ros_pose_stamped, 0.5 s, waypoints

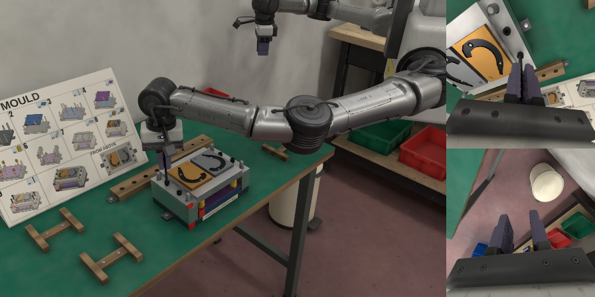R 522 -212 186, 0 1 -100, 27 -96 -1, 28. L 644 511 157, -1 1 -100, 94 35 -1, 6. Base. Camera 312 1278 754, 19 -80 -56, -97 -24 1
right_pose: {position: {x: 0.5225, y: -0.2124, z: 0.1865}, orientation: {x: -0.990, y: -0.139, z: -0.001, w: 0.003}}
right_gripper: {position: 0.0278}
left_pose: {position: {x: 0.6437, y: 0.5108, z: 0.1569}, orientation: {x: -0.570, y: -0.822, z: -0.001, w: 0.008}}
left_gripper: {position: 0.0057}
base: {forward: 0.0000, left: 0.0000, turn_left: 0.000}

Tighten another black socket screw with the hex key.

right_pose: {position: {x: 0.5226, y: -0.2125, z: 0.1867}, orientation: {x: -0.990, y: -0.139, z: -0.001, w: 0.003}}
left_pose: {position: {x: 0.6458, y: 0.5098, z: 0.1568}, orientation: {x: -0.926, y: -0.376, z: -0.007, w: 0.006}}
left_gripper: {position: 0.0000}
